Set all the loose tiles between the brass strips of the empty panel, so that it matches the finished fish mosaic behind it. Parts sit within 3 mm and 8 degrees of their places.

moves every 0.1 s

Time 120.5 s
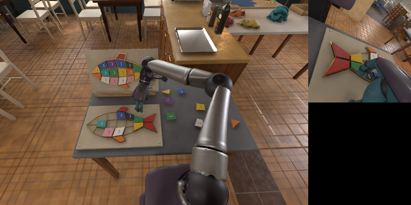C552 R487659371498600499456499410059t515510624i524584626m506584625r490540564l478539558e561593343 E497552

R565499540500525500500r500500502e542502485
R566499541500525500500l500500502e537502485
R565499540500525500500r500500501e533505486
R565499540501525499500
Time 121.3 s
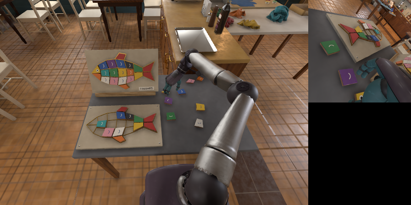C552 R531659400499600500413499451059t515509624i524584626m506584625r490540566l478539560e582596335 E497552

R554512534500521499500
R542517526500516500500
R530518518501512500500
R516512509
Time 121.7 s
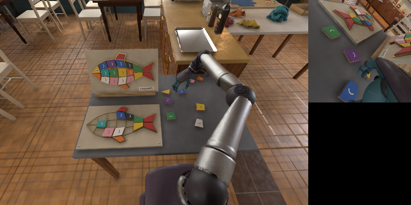C552 R545665409499600500405499468059t515509624i524584626m506584625r490540566l478539560e582601335 E497552

R507506503501503499500
hold
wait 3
R499499499
R498499499
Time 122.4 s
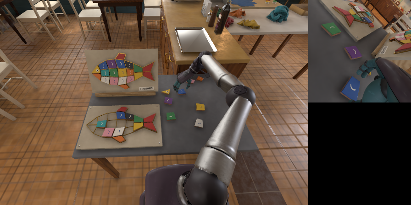C552 R546666409500600500405500470059t515509624i524584626m506584625r490540566l478539560e583602335 E497552

hold
hold
hold
R500508498e501509502
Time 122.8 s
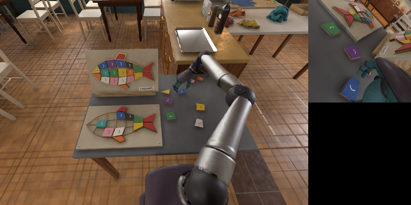C552 R546666410500600500405500470059t515509624i524584626m506584625r490540566l478539560e583602335 E497552

R501515498t500505500i500495500m500495500
R501517498
R500511499t500505500i500495500m500495500
Rt500504500i500495500m500495500
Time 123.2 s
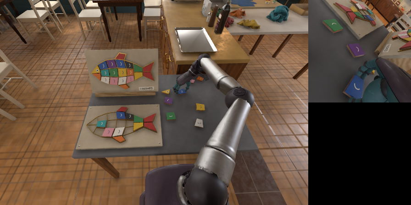C552 R546671409500600500405500470049t515514624i524579626m506579625r490540566l478539560e583605335 E497552

Rt500504500i500495500m500495500
Rt500501500i500499500m500499500
Rt501507499i500498499m500498499r500500499l501500499
Rt501512498i500496499m500496498r500500497l501500497
R500499499t501513498i499494499m500494498
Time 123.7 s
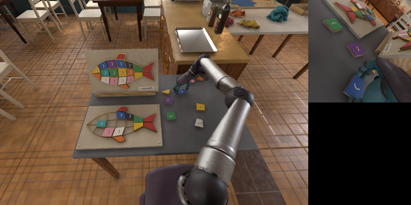C552 R546671409500600500405500470047t515516624i524577625m506577625r490540564l479539558e583605335 E497552

R500493499t501513498i499493499m500493498r500500497l501500497
R498486498m500493499r500500497l501501497
R492479493
R483475487r500500497l500500498
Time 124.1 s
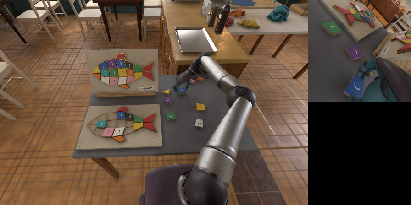C552 R545668409500600500405500470046t515516624i523577625m507577625r490540561l479540555e584603335 E497552

R469474478l500500498
R456475471t500513498r500501497l500500498
R445483465e507477489
R439491462r500501498l500501499e503482493
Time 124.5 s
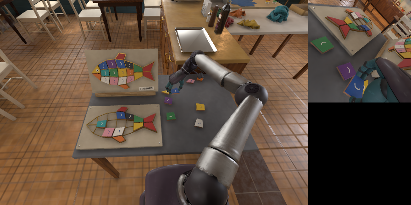C552 R530659399500600500405500470046t515516624i523577625m507577625r490541558l479540552e587594330 E497552

R436497461e499486496
R434499462e493486500
R433499463r500501499l500501499e488487504
R433499464500499500500e483489508
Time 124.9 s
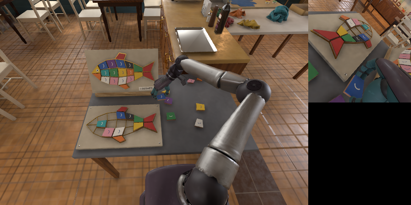C552 R507659386500600500405500470046t515516624i523577625m507577625r490542557l478541551e585589330 E497552

R433499465e478489510
R432499467
R431499468
R431499469500500501500
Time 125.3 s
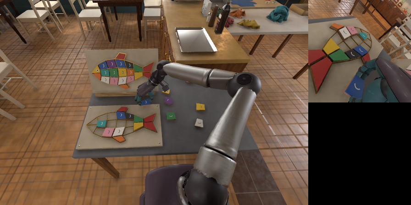C552 R484659375501600500405501469046t515516624i523577625m507577625r490542556l478541551e577584333 E497552

R431499470
R431499472
R430499473e453497516
R429499474
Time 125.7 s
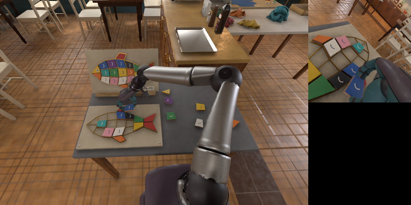C552 R460659366500600500405500469046t515516624i523577625m507577625r490542556l478541551e562581339 E497552

R429499476
R430499477
R433500480
R440501482
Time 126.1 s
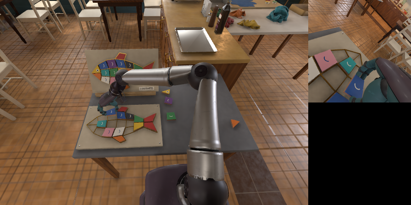C552 R436659358501600500405500469046t515516624i523577625m507577625r490542556l478541551e543581342 E497552

R454507487
R468511491
R483510495
hold
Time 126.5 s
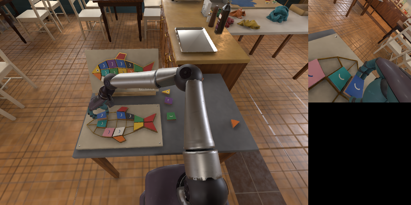C552 R425663356500600500405500469046t515516624i523577625m507577625r490542556l478541551e531583343 E497552

hold
hold
R501499499500499500500
hold
R501502499
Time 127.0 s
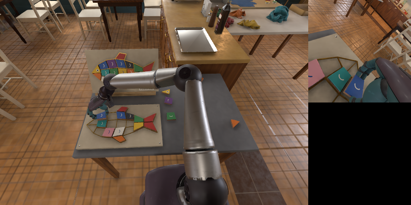C552 R425663356500600500405500468046t515516624i523577625m507577625r490542556l478541551e530584343 E497552

R501506500501499501500
R502509500
R502510500
R501509499t500506500i500497500m500496500
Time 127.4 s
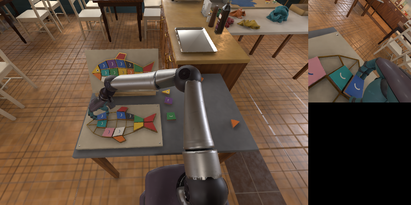C552 R425666356499600501405500467046t515516624i523577625m507577625r490542556l478541551e530585344 E497552

R501506499t500501500i500499500m500499500
Rt500498500i500502500m500502500
Rt500496500i500504500m500504500
R501495499i500504500m500504500
